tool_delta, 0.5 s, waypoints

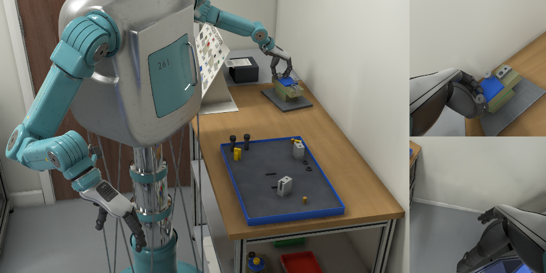R -195 795 892, 0 100 0, 86 0 -51, 96, tips 15 -12 123, 21 106 124, 4 106 125. L 304 931 2015, -1 100 0, -95 -1 -32, 24, tips 17 -28 124, 24 -67 124, 6 -67 125. Base. Camera 1888, 0 52 85, 100 1 0

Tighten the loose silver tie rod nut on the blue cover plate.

R500500500 L499498499500500398501t500502500i500500500m500500500
